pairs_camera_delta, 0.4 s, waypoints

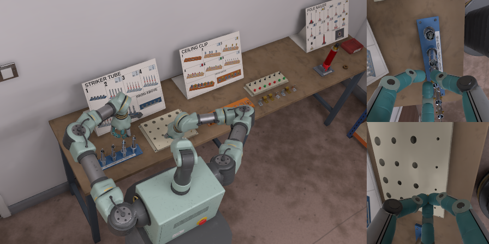R -67 70 2002, -30 30 91, -4 95 -32, 0, tips 0 -8 146, 7 4 147, -7 4 146. L -296 61 1855, -11 62 78, 80 52 -30, 9, tips 0 13 147, 11 -6 146, -11 -6 147. Base. Camera 1687, 11 -62 -78

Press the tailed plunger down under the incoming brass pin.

R: position x=-63 y=+26 z=-42 rotation rx=+16.4 ry=-7.0 rz=+7.9 thumb thumb_x=+0 thumb_y=+4 thumb_z=-2 index index_x=-5 index_y=-3 index_z=-3 middle middle_x=+5 middle_y=-3 middle_z=-2 | L: position x=+0 y=+0 z=+0 grip=+1 thumb thumb_x=+0 thumb_y=+0 thumb_z=+0 index index_x=+0 index_y=+0 index_z=+0 middle middle_x=+0 middle_y=+0 middle_z=+0 | base forward=+0 left=+0 turn_left=+0.0
